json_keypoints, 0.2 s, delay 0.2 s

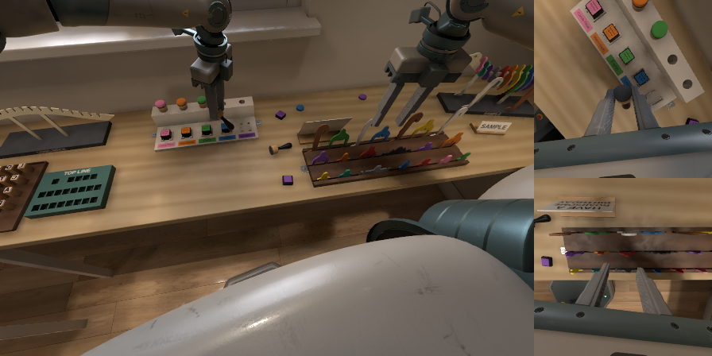R 383 -461 186, 0 0 -100, -34 -94 0, 50. L 628 -60 142, 10 12 -99, 79 -62 0, 31. Base. Camera 119 -27 552, 49 -19 -85, -35 -94 0
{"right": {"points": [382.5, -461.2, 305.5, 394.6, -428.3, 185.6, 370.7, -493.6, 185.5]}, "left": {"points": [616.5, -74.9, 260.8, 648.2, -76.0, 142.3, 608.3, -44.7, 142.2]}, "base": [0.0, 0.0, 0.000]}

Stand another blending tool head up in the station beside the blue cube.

{"right": {"points": [382.6, -461.3, 305.5, 394.7, -428.3, 185.6, 370.8, -493.6, 185.4]}, "left": {"points": [648.8, -116.7, 249.6, 724.7, -105.1, 154.8, 704.8, -65.0, 154.3]}}
